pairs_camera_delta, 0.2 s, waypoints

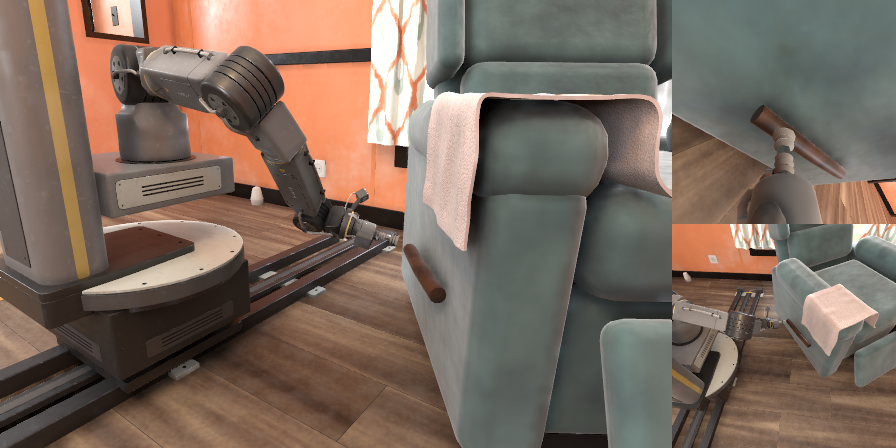R 135 36 926, 95 31 -7, 18 -71 -68, 40. Base. Camera 571, 1 -96 -29

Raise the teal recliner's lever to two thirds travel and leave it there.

position x=+0 y=+31 z=+9 rotation rx=+0.0 ry=+0.0 rz=-0.1
